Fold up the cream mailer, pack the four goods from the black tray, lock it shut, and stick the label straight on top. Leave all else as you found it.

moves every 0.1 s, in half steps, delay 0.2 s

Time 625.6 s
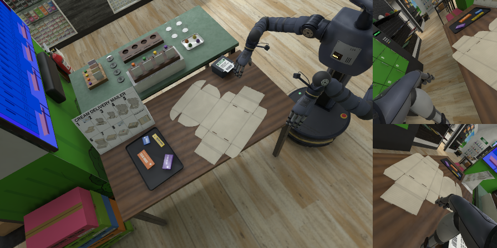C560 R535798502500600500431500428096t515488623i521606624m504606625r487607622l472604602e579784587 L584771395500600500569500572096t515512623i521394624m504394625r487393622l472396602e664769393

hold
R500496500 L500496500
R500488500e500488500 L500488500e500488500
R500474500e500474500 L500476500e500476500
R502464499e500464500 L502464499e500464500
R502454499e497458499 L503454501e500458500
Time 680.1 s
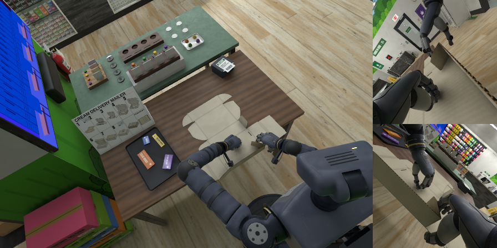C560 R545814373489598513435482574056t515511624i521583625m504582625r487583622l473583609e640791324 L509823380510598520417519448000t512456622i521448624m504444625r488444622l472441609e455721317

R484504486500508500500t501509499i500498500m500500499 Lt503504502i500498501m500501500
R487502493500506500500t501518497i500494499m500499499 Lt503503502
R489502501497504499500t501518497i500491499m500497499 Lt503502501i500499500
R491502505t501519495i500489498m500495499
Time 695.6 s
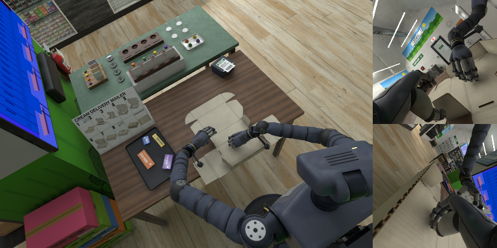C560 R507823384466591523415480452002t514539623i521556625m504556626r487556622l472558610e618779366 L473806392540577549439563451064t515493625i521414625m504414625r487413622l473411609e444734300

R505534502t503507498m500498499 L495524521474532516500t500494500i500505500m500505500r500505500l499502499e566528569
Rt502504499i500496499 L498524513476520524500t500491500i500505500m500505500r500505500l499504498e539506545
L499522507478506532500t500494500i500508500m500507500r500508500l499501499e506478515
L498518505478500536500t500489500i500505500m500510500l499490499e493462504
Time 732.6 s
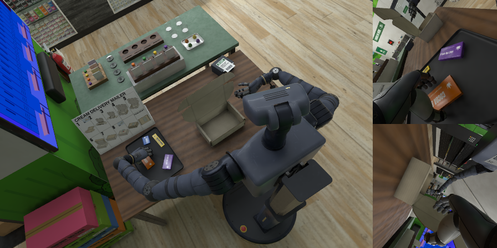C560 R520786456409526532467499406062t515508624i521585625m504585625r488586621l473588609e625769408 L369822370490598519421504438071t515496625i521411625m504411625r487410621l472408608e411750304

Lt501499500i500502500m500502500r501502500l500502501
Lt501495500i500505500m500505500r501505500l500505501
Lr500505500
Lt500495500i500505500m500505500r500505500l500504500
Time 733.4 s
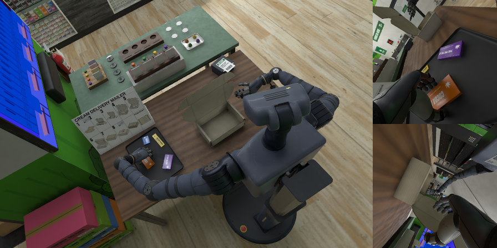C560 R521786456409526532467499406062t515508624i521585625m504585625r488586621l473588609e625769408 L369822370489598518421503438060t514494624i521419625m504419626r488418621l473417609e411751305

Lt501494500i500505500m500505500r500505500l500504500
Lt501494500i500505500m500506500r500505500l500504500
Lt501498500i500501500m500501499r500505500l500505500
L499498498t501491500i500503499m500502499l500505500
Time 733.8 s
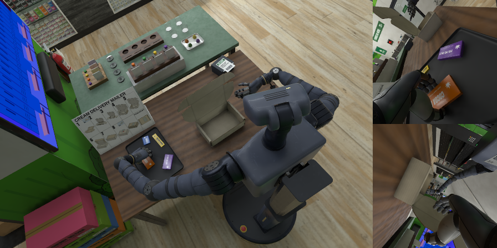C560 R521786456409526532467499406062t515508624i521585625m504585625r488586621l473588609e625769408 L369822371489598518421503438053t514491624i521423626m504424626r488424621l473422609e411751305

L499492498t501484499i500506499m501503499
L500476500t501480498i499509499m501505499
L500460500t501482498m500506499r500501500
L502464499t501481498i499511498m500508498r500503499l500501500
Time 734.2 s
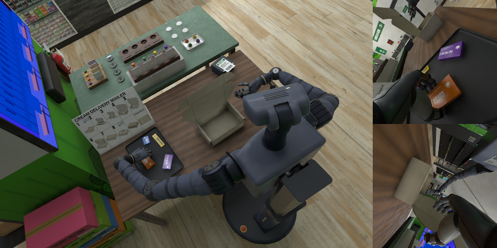C560 R520786456409526532467499406062t515508624i521585625m504585625r488586621l473588609e625769408 L369820371490598518421503438051t515489624i521423625m504423626r488428622l473427609e410750303

Lt500482498
L500498500
hold
hold
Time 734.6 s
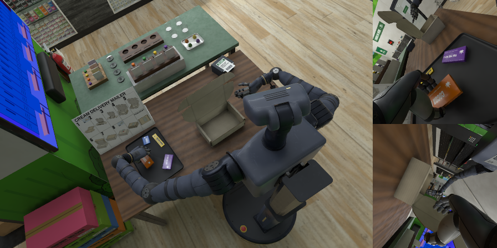C560 R521786456409526532467499406062t515508624i521585625m504585625r488586621l473588609e625769408 L369816370490598518421503438050t515489624i521424625m504424625r488429621l473428609e410748301

hold
L502498499
L501496497
L500496496
hold
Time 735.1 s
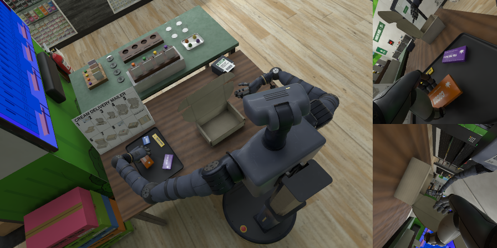C560 R521786456409526532467499406062t515508624i521585625m504585625r488586621l473588609e625769408 L369816370490598519421503438050t515489624i521424625m504424625r488429621l473428609e410748301

hold
Lt499481498i500510499r500501500
L503498501
L517478502e494484476
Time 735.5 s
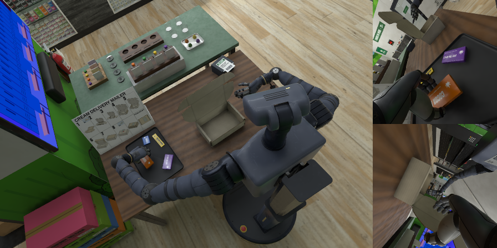C560 R521786456409526532467499406062t515508624i521585625m504585625r488586621l473588609e625769408 L369815370490598519421503438050t515489624i521424625m504424625r488429621l473428609e410748300

L535454502
L562432501
L590420504
L614434506499502498500
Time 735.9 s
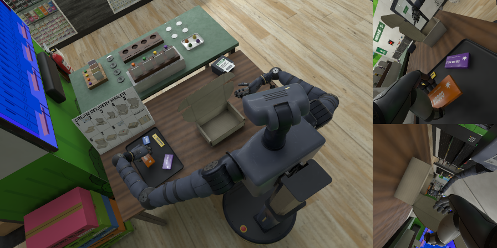C560 R520786456409526532467499406062t515508624i521585625m504585625r488586621l473588609e625769408 L374809370489598518421503438050t514489624i521424626m504424625r487428621l473428609e409745295

L630460506501504497500
L635476508502504499500
L636480510502504499500
L635482512501504497500
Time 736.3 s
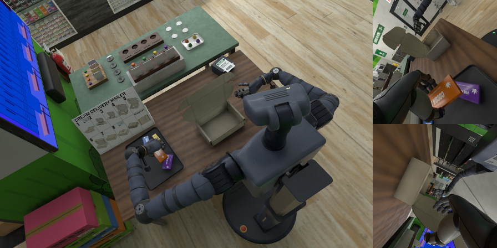C560 R521786456409526532467499406062t515508624i521585625m504585625r488586621l473588609e625769408 L400796372490598518420503440050t514489624i521424626m504424625r487428621l473428609e409734280

L635484515499504498500e497494504
L627490535500506500500e495528530
L620496556
L615500573501504497500
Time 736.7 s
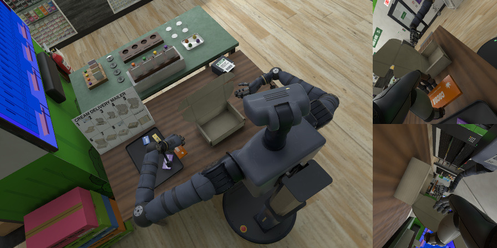C560 R521786456409526532467500406062t515508624i521585625m504585625r488586621l473588609e625769408 L430793375490598518419502442050t514489624i521424626m504424625r487428621l473428609e409730277

L609500583
L607502584502504499500
L609504583
L605514580500502500500
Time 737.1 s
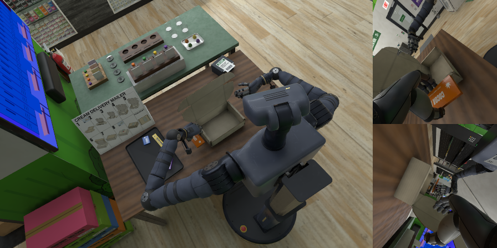C560 R520786456409526532467500406062t515508624i521585625m504585625r488586621l473588609e625769408 L455793391491598519417503444050t514489624i521424626m504424625r487428621l473428609e410746294

L599528577500504500500
L566566556
L527606531
L504612512i500510498m500506499r500502500
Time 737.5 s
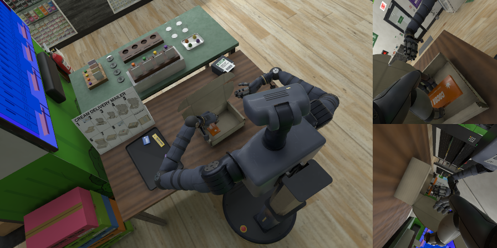C560 R521786456409526532467499406062t515508624i521585625m504585625r488586621l473588609e625769408 L477798409492598519415503447050t514489624i521424626m504424625r487428621l473428609e418761320

L496590502
L496558500
L497532499t500484498i500508499m500505499
Lt500493500i500504500m500502500r500501500
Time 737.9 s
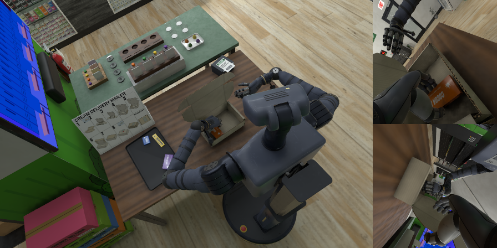C560 R520786456409526532467500406062t515508624i521585625m504585625r488586621l473588609e625769408 L478820412492598519415503447050t514489624i521424625m504424626r487428622l473428609e426770321

Lt500501500i500499500m500499500r500499500l500499500
L499498498t500502500i500498500m500498500r500498500l500498500
Lt500503500i500497500m500497500r500496500l500496500
L500498500t500504500i500496500m500496500r500495500l500495500
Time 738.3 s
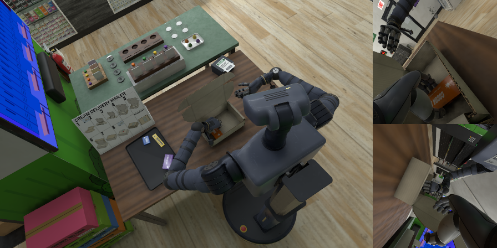C560 R521786456409526532467499406062t515508624i521585625m504585625r488586621l473588609e625769408 L478822412492598519415504447053t514491624i521423626m504423626r487428622l473428609e426771321

Lt500507500i500489500m500489500r500484500l500485500
Lt501503500r500487500l500485499
Lr500491499
L500498500
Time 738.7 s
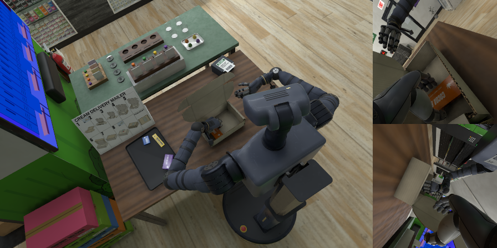C560 R521786456409526532467499406062t515508624i521585625m504585625r488586621l473588609e625769408 L478822412492598519415504447067t514496625i521414626m504414626r487416622l472414610e426771321

L501472497r500499500
L503438496t500499500
L501400493
L495374487499504498500
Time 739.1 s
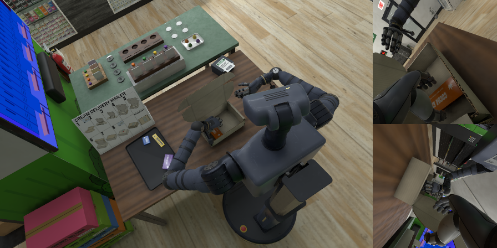C560 R521786456409526532467499406062t515508624i521585625m504585625r488586621l473588609e625769408 L478817411492598519415503447070t515496624i521411626m504411626r487411622l473409609e425770321

L456400464496516500500
L410446441490530498500
L380480427487538498500
L372496425486540499500
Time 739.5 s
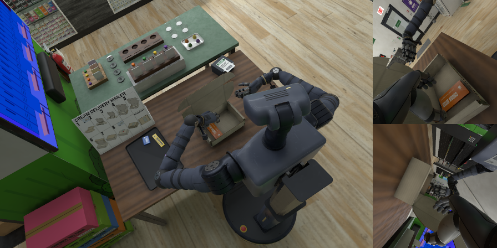C560 R521786456409526532467499406062t515508624i521585625m504585625r488586621l473588609e625769408 L472796406493598518411502454070t515495624i521411626m504411626r487411622l473409609e418761321

L374502424486540499500
L374502424486542499500
L372502425486542499500
L372504425486540499500
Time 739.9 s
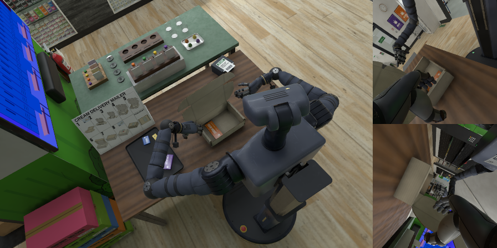C560 R521786456409526532467499406062t515508624i521585625m504585625r488586621l473588609e625769408 L442794387499600509401500486070t515495624i521411626m504411626r487411622l473409609e409748305

L374518424488536499500
L379534426491528500500e494484489
L402544439493518499500e498490492
L431548455
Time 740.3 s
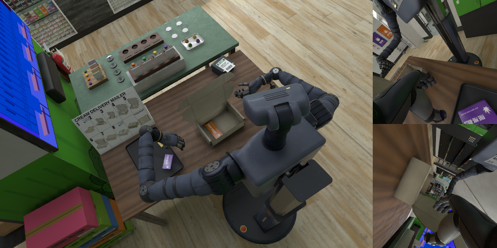C560 R520786456409526532467499406062t515508624i521585625m504585625r488586621l473588609e625769408 L418797372501600502401501510070t515495624i521411626m504411626r487411622l473409609e408744302

L462536475
hold
hold
L500500500
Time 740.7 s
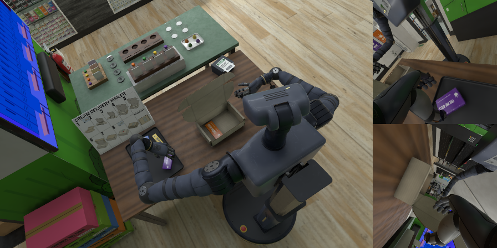C560 R520786456409526532467500406062t515508624i521585625m504585625r488586621l473588609e625769408 L405804364502600500401502516070t515495624i521411626m504411626r487411622l473409609e408743301

L499502498
L497514495
L497532490
L498552488
